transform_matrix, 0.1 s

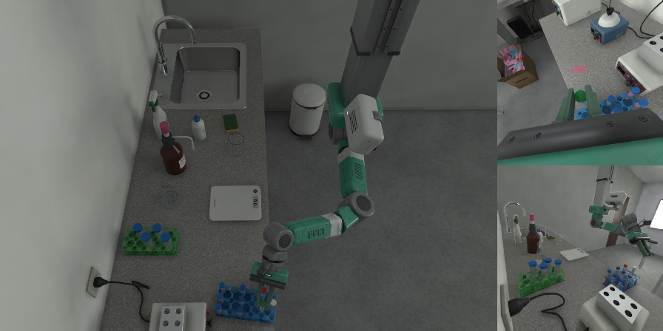R 671 -357 1126, 73 -22 -65, -29 -96 0, 20. Base. Camera 974 -404 2329, -57 1 -82, 1 100 0
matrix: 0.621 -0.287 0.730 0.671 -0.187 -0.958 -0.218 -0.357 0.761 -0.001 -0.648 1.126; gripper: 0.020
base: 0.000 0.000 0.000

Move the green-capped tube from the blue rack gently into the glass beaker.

matrix: 0.620 -0.291 0.729 0.668 -0.189 -0.957 -0.221 -0.358 0.761 -0.001 -0.648 1.126; gripper: 0.014
